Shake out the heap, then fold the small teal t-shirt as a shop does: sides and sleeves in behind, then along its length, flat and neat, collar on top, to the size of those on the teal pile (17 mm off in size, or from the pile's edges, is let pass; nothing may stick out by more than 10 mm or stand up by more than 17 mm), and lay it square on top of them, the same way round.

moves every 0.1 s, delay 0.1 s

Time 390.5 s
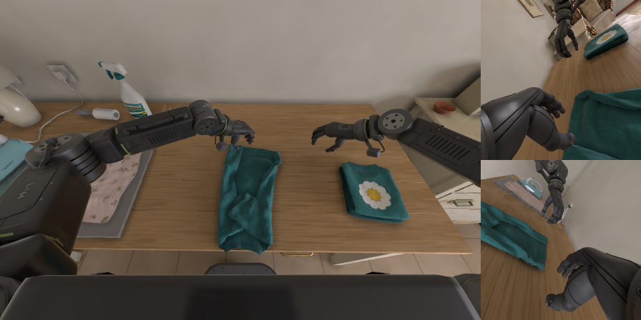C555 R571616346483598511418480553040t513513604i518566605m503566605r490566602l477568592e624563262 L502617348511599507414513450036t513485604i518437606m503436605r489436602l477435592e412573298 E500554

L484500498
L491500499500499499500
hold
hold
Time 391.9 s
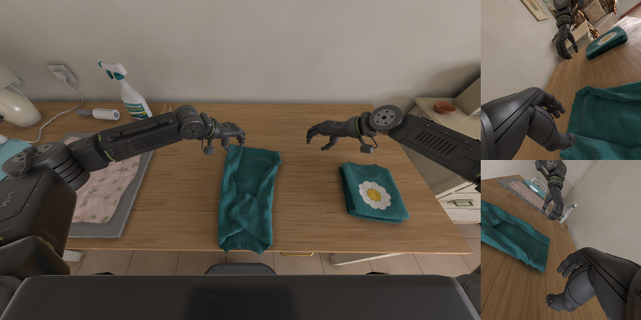C555 R567616348486599509415483549040t513513604i518566605m503566605r490566602l477568592e621564267 L496617347515598509415518451036t513485604i518437606m503436605r489436602l477435592e405574294 E500554

R481505508498493496500 L498503491501505496500
R480507508498493496500e485503524 L497504491501506496500
R479509508499493495500 L497504490502506496500
R478510509499492495500 L497504490502507496500
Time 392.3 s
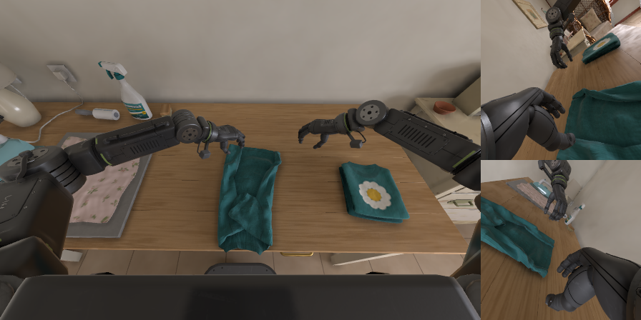C555 R561618351489599505410488543040t513513604i518566605m503566605r490566602l477568592e617566273 L495619344520598509413522456036t513485604i518437606m503436605r489436602l477435592e403575292 E500554

R478511509499491495500 L498505489501507495500
R478512509498491495500 L498504489501507495500
R478513509498491495500 L498505490501507495500
R479514508498491495500 L497505489502507495500e496503495
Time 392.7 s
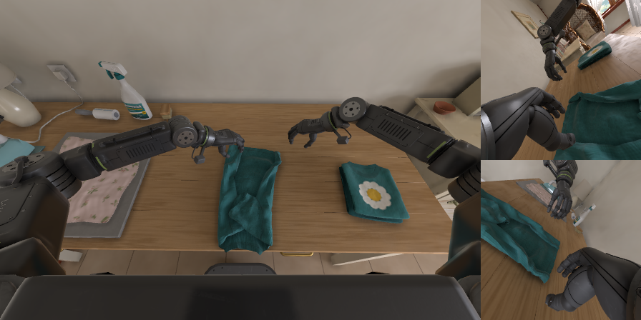C555 R554622354494600503406493534040t513513604i518566605m503566605r490566602l477568592e611568281 L495620341525596509411527464036t513485604i518437606m503436605r489436602l477435592e401577289 E500554

R479515508498492495500 L498505489502507496500
R480516508499492496500 L498504489502507496500
R480517507499492496500 L498504490501507496500
R481519507500493496500 L498504490501507495500
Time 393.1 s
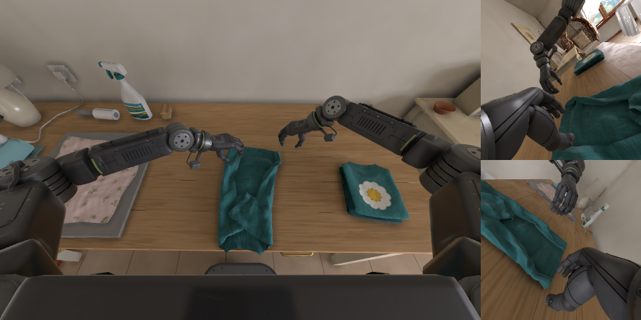C555 R547627357499600500403499525040t513513604i518566605m503566605r490566602l477568592e604570289 L495622338531595509410532471036t513485604i518437606m503436605r489436602l477435592e399578287 E500554

R482520506500493496500 L498504490501507495500
R485521505500494497500 L498504490501506495500
R489521503500494497500 L498504491502506496500
R494521501 L498504492501505497500
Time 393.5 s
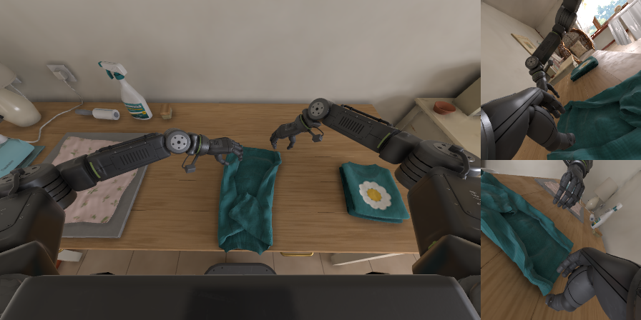C555 R542633359503600499402503517040t513513604i518566605m503566605r490566602l477568592e596573294 L494623335536593507410537478036t513485604i518437606m503436605r489436602l477435592e398581284 E500554

R498520500 L499503492501505497500
R500519499e491507503 L499502493501505497500
R500517499500500500500 L499503493501505497500
R500515499 L499502494501504498500
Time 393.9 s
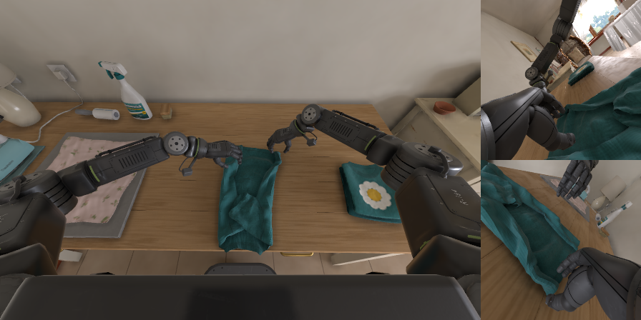C555 R540640360505600499401505513040t513513604i518566605m503566605r490566602l477568592e592577295 L494624333540591506410541484036t513485604i518437606m503436605r489436602l477435592e398584282 E500554

R500513499 L499502494501503498500
R500509499
L500500497
hold
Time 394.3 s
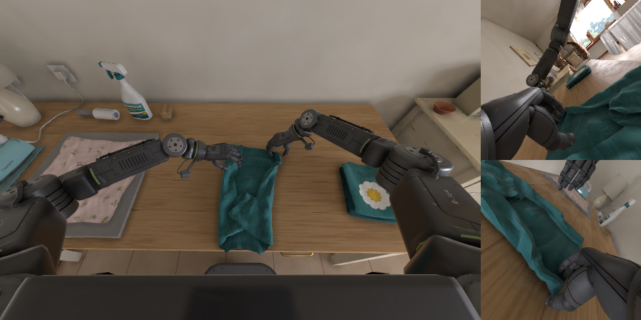C555 R540646360505600499401505513040t513513604i518566605m503566605r490566602l477568592e590578296 L494626331543590506410543489036t513485604i518437606m503436605r489436602l477435592e398585281 E500554

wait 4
R501499499 L501500499
hold
hold
hold
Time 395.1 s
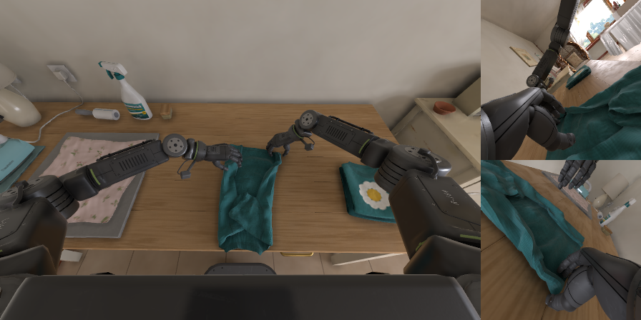C555 R540647360505600499401505513040t513513604i518566605m503566605r490566602l477568592e590579296 L494626331543590506411543489036t513485604i518437606m503436605r489436602l477435592e398586281 E500554

R499499499t500503500i500497500m500497500r500497500l500496500
Rt500505500i500495500m500495500r500495500l500494500
R498499498t500505500i500495500m500495500r500495500l500494500
R498499498t500504500i500495500m500495500r500495500l500494500
R498499498t500504500i500495500m500495500r500495500l500495500
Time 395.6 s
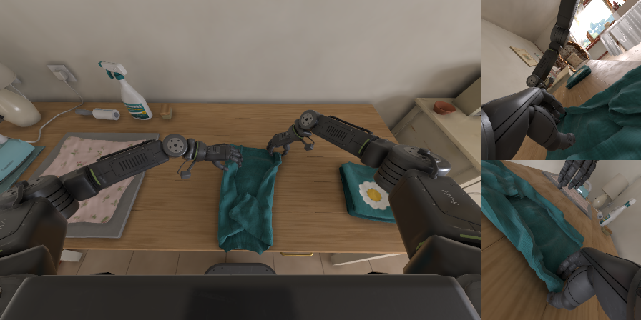C555 R540647360505600499401505513031t513517604i518561605m503561605r490562602l477562592e590579296 L494626331543590506411543489036t513485604i518437606m503436605r489436602l477435592e398586281 E500554

R498500499t500504500i500495500m500495500r500495500l500495500
R497499499t500504500i500495500m500495500r500495500l500495500
Rt500504500i500495500m500495500r500495500l500495500
R497499499t499504500i500495500m500495500r500495500l500495500
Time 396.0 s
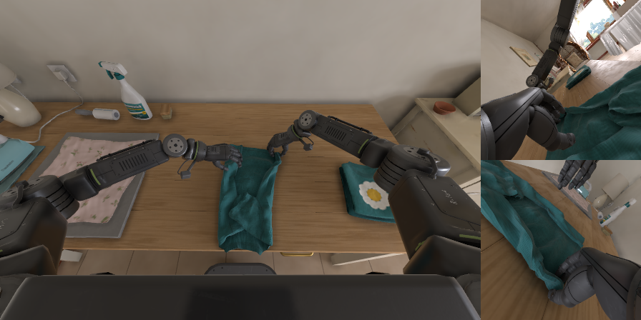C555 R539647360505600499401505513021t513522605i517555605m503555605r490556602l476556592e590579296 L494626331543590506411543489036t513485604i518437606m503436605r489436602l477435592e398586281 E500554

Rt499504500i500495500m500495500r500495500l501495500
R498500499500499500500t500505500i500495500m500495500r500495500l501495500
R498499499t500505500i500495500m500495500r500495500l500495500
Rt500505500i500495500m500494500r500494500l500495500
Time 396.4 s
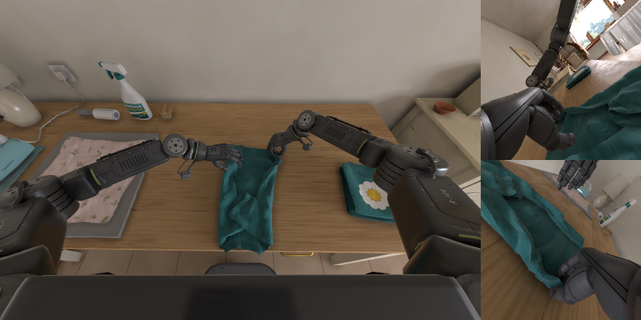C555 R539647360505600499401505513010t512527605i517549605m503549606r490549602l477549592e589579296 L494626331543590506411543489036t513485604i518437606m503436605r489436602l477435592e398586281 E500554

Rt500505500i500494500m500494500r500494500l500495500
Rt500506499i500494499m500494499r500494500l500495500
Rt500507499i500493498m500494499r500494500l500495500
Rt500506499i500496499m500496499
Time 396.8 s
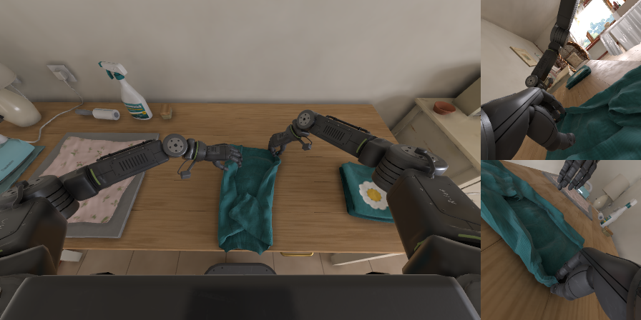C555 R538647360505600499401505512001t513530605i518544606m503543606r489543603l477544592e589579296 L494626331543590506411543489036t513485604i518437606m503436605r489436602l477435592e398586281 E500554

Rt501517494i499491497m501494497
Rt503531485i498483492m502490494
Rt505539477i497478488m502487492
hold
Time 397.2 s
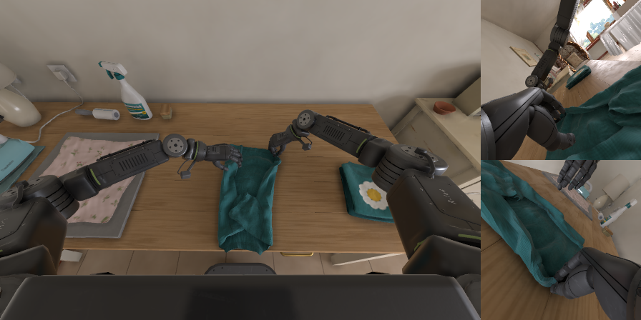C555 R538647360505600499401505512000t513531605i518543606m504543607r489538603l477540592e589579296 L494626331543590506411543489036t513485604i518437606m503436605r489436602l477435592e398586281 E500554

hold
hold
hold
hold
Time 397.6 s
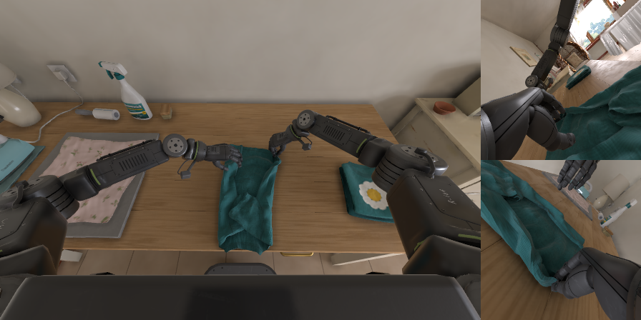C555 R538647360505600499401505512000t513533605i518543606m503539605r489538603l477540592e589579296 L494626331543590506411543489036t513485604i518437606m503436605r489436602l477435592e398586281 E500554

R500496499
R499492499
R498487499
R497484499m501491494
R496482500501501500500
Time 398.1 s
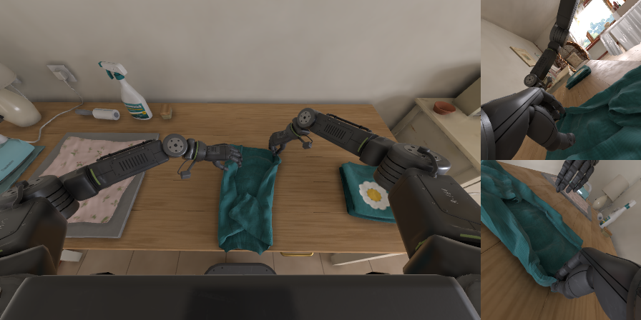C555 R538644360505600499401505512000t513533605i518543606m503539605r489538603l477540592e589578296 L494626331543590506411543489036t513485604i518437606m503436605r489436602l477435592e398586281 E500554

R494480500
R492480501500500498500
R489480501499500497500m500490494
R487481502499500496500
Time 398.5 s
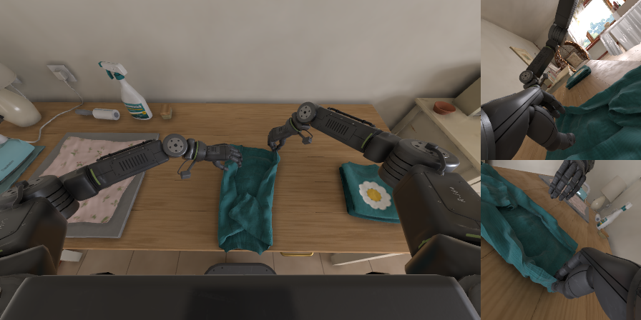C555 R536638361506600499401506513000t513533605i518543606m504540605r489538603l477540592e591575297 L494626331543590506411543489036t513485604i518437606m503436605r489436602l477435592e398586281 E500554

R485482501500500496500e491487510
R485484501500500495500
R485486501500500496500
R486488501499500496500
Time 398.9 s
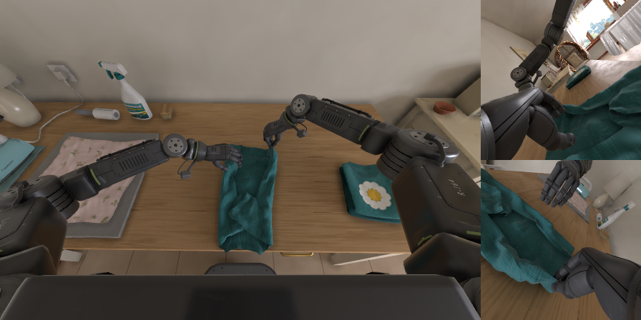C555 R531632361512599499402512513000t513533605i518543606m504539605r489538603l477540592e588571299 L494626331543590506411543489036t513485604i518437606m503436605r489436602l477435592e398586281 E500554

R489491501
R493494500500500498500
hold
hold
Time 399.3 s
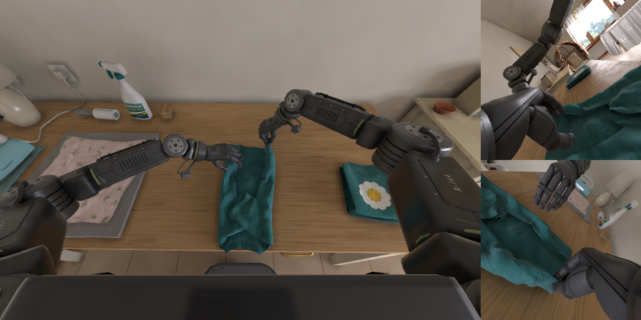C555 R528630362515599498402515513000t513533605i518543606m504539605r489538603l477540592e585569302 L494626331543590506411543489036t513485604i518437606m503436605r489436602l477435592e398586281 E500554

R500499499
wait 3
R498498500 L502501499500501500500
R495497501500499499500 L504503499
R492496503 L505505500500502500500
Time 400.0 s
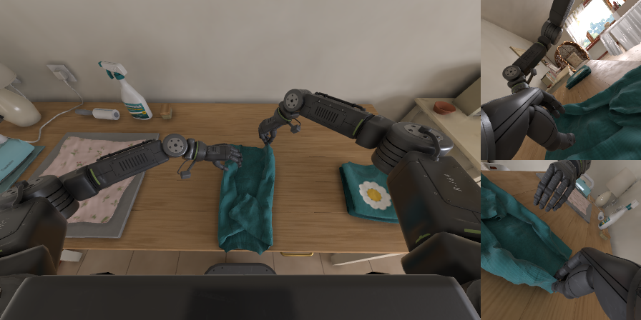C555 R528629362515599498402515513000t513533605i518543606m504539605r489538603l477540592e585569302 L494626331543590506411543489036t513485604i518437606m503436605r489436602l477435592e398586281 E500554

R489496504500498498500 L506507500500502500500
R487495505500498498500 L506508499500502500500
R487494505500498498500 L507508499500502500500
R487494505500498498500 L507508499500502500500
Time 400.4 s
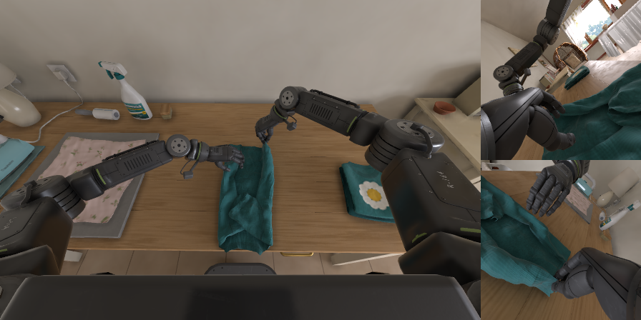C555 R525628364517599498402517511000t513533605i518543606m504539605r489538603l477540592e581568304 L496628331543590504410544491036t513485604i518437606m503436605r489436602l477435592e400587282 E500554

R488495505500498498500 L507507499500502500500
R489496504500498498500 L506507499500502500500
R491496503 L505506499
R495497501500499499500 L504503499
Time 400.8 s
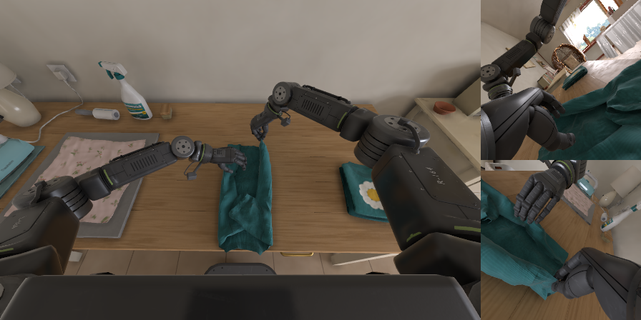C555 R520627366519598499402519508000t513533605i518543606m504539605r489538603l477540592e575567306 L498631331543590503410544493036t513485604i518437606m503436605r489436602l477435592e403589282 E500554

R497498500 L502501499
hold
hold
hold
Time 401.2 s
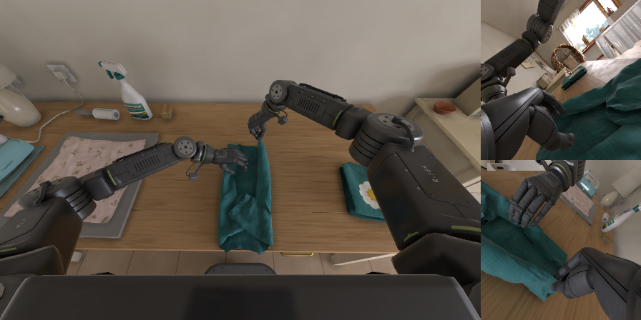C555 R519626366520598499402520508000t513533605i518543606m504539605r489538603l477540592e573567307 L499632331544590503410544494036t513485604i518437606m503436605r489436602l477435592e404590283 E500554

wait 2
L502500498t500506500i500494500m500494500r500495500l501496500
L505500498500501499500t500509500i500490500m500490500r500491500l501492500
L507501497500501498500t500508500m500492500
L509501497500500498500
L510502496500500497500
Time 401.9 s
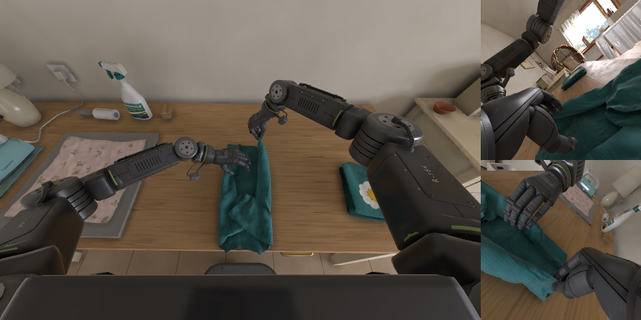C555 R519626366520598499402520508000t513533605i518543606m504539605r489538603l477540592e573567307 L500632331544590503411544494052t512493605i518428606m503428605r489428602l477427592e405591283 E500554

L511502496
L511503496501500497500e507505502
L512503497501500497500
L513504497501500496500
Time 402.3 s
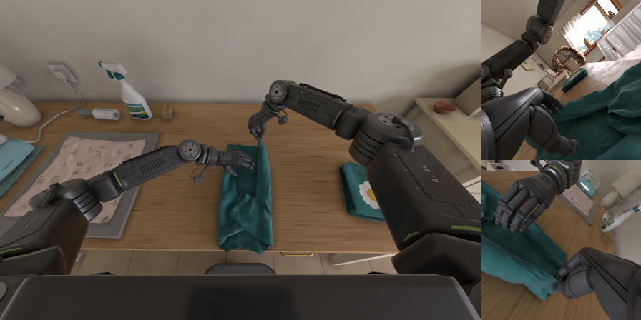C555 R519626366520598499402520508000t513533605i518543606m504539605r489538603l477540592e573567307 L503633330547588503412547494055t512494605i518427606m503427605r489427602l477427592e406593283 E500554

L513504497500500496500
L513505497500500496500
L514505497500500496500
L514506497501500496500
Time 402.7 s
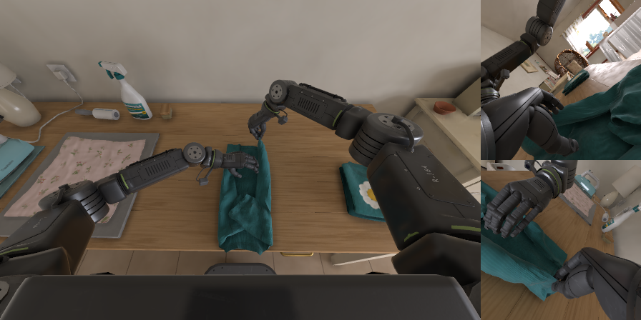C555 R519626366520598499402520508000t513533605i518543606m504539605r489538603l477540592e573567307 L508634329551586503414551495055t512494605i518427606m503427605r489427602l477427592e409595283 E500554

L514506498501499496500
L514507498501500496500
L514508498500500497500
L514508499500500498500
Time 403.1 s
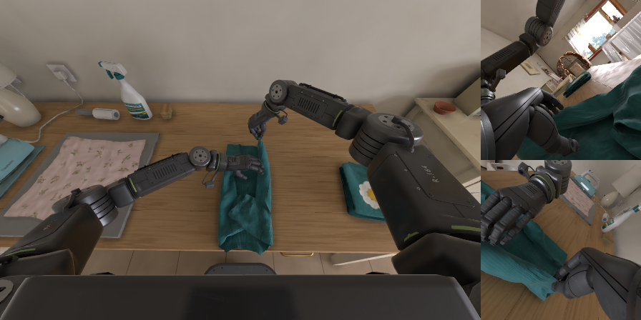C555 R519626366520598499402520508000t513533605i518543606m504539605r489538603l477540592e573567307 L512637329555584504417555495055t512494605i518427606m503427605r489427602l477427592e413599282 E500554

L513508500
L513507500
L513504500
L513502500
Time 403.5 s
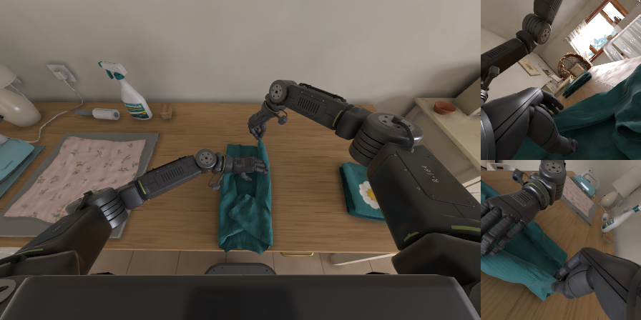C555 R519626366520598499402520508000t513533605i518543606m504539605r489538603l477540592e573567307 L516639329556583503418556495055t512494605i518427606m503427605r489427602l477427592e417602282 E500554

L513500500
L513499500
L512499500
L511499500
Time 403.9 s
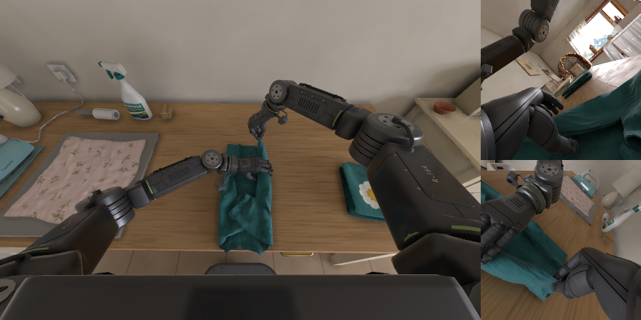C555 R519626366520598499402520508000t513533605i518543606m504539605r489538603l477540592e573567307 L521640329556583503418556495055t512494605i518427606m503427605r489427602l477427592e421603283 E500554

L510499499e508498506
L509500499
L508500499
hold
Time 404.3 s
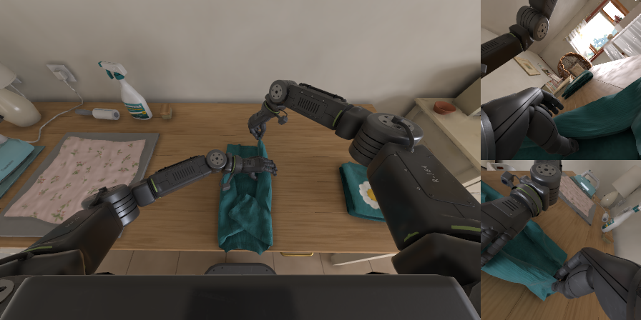C555 R519626366520598499402520508000t513533605i518543606m504539605r489538603l477540592e573567307 L525640329556583503418556495055t512494605i518427606m503427605r489427602l477427592e423603285 E500554

hold
hold
hold
L499499499t500494500i500504500m500505500r500506500l499505500
L497499499
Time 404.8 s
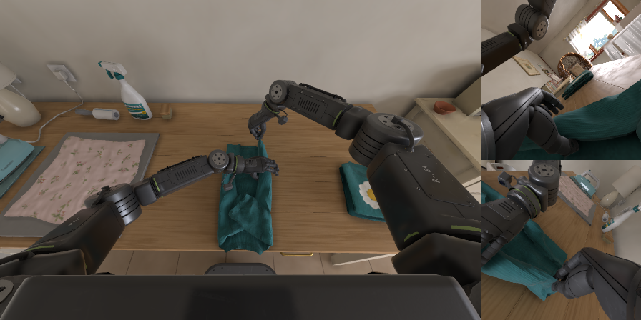C555 R519626366520598499402520508000t513533605i518543606m504539605r489538603l477540592e573567307 L526640329556583503418556495055t512494605i518427606m503427605r489427602l477427592e424603285 E500554

L496500499i500504500m500505500r500505500l500505500
L496500499t500496500i500504500m500505500r500505500l500505500
L496500499t500496500i500504500m500505500r500505500l500505500
L496500498t500496500i500505500m500505500r500505500l500505500
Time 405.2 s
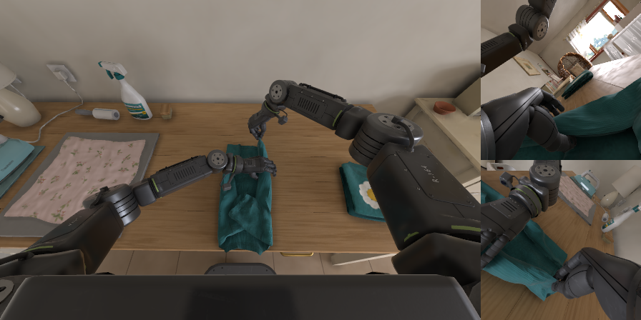C555 R519626366520598499402520508000t513533605i518543606m504539605r489538603l477540592e573567307 L525641329556583503418556495041t513488605i518433606m503434605r489435602l477435592e424603285 E500554

L496500498t500496500i500505500m500505500r500505500l500505500
L496500499t500496500i500506500m500505500r500505500l500505500
L496500499t500496500i500506500m500505500r500504500l500505500
L496501499t500496500i500506500m500505500r500504500l500505500
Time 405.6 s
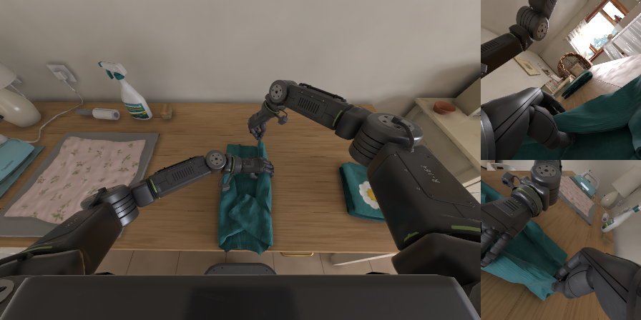C555 R519626366520598499402520508000t513533605i518543606m504539605r489538603l477540592e573567307 L524641329556583504418556495030t513483605i518439606m503441605r489441602l477441592e423603284 E500554

L496501499t500495500i500506500m500505500r500504500l500505500
L496500499t500495500i500506500m500505500r500504500l500505500
L496500499t500495500i500506500m500505500r500504500l500505500
L497500498t500495500i500507500m500505500r500504500l500505500
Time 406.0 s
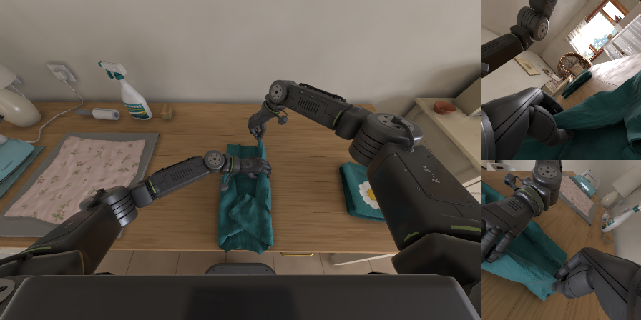C555 R519626366520598499402520508000t513533605i518543606m504539605r489538603l477540592e573567307 L522641329556583503418556495018t513477605i518447606m503447605r489446602l476447592e422603284 E500554

L497500498t500495500i500507500m500505500r500504500l500505500
L496500498t500495500i500507500m500505500r500504500l501505500
L496500499t500495500i500507499m500505500r500505500l501506500
L496500499t500495500i500508498m500505500r500505500l500505500
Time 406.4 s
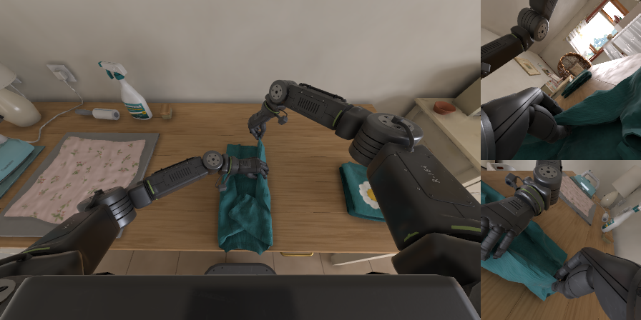C555 R519626366520598499402520508000t513533605i518543606m504539605r489538603l477540592e573567307 L521641329556583503418556495005t513471605i518455606m503453605r489451602l477454592e421603283 E500554

Lt500494500m500505500r500505500l500505500
Lt500493499m500506499r500505500l500504500
Lt500495499i500503499m500503499r500506500
Lt501481493i498511496m501505497r501505500
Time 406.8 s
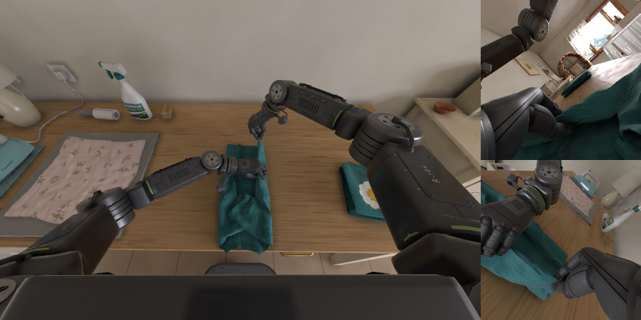C555 R519626366520598499402520508000t513533605i518543606m504539605r489538603l477540592e573567307 L520642329556583503418556495001t513471606i518457606m503457606r489457602l476459592e421603283 E500554

Lt503468485i497518492m501509495
Lt505460477i497523488m501512493
Lr500501500
hold
hold
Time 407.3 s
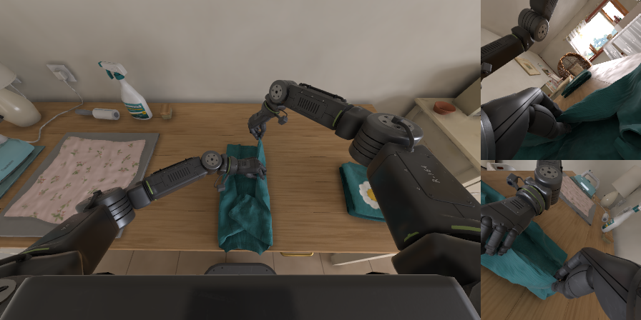C555 R519626366520598499402520508000t513533605i518543606m504539605r489538603l477540592e573567307 L520642329556583503418556495000t513469605i518458605m503457606r490461602l477460592e421603283 E500554

R499499499 L500497499500500501500
R497500500500500499500 L500494499500499502500
R494501500 L500491499500499504500
R492502501500500498500 L499490499500500505500
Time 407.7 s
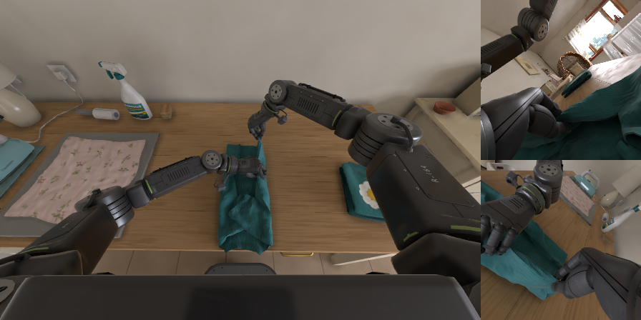C555 R518627367520598498402520508000t513533605i518543606m504539605r489538603l477540592e573567307 L520641329555583504417555494000t513469605i518458606m504457606r490461602l477460592e420602283 E500554

R491502501500500498500 L499489499500500505500
R492503501500500497500 L499488499500500506500
R491503501500500497500 L499488499500500506500
R491504501500500497500 L498487500499500507500e495478516
